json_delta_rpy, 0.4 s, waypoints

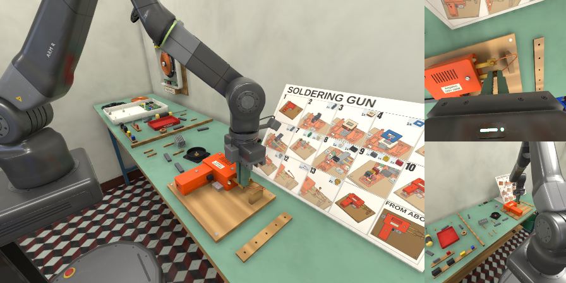R 481 -381 65, 0 0 -100, -17 -98 0, 8. Base. Camera 179 -667 402, 52 72 -47, 79 -61 -5

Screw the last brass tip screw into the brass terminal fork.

{"arm": {"position": {"x": 0.0, "y": -0.8, "z": 0.0}, "rotation": {"roll": 0.0, "pitch": 0.2, "yaw": -49.4}, "grip": 0.00}, "base": {"forward": 0.0, "left": 0.1, "turn_left": 0.0}}
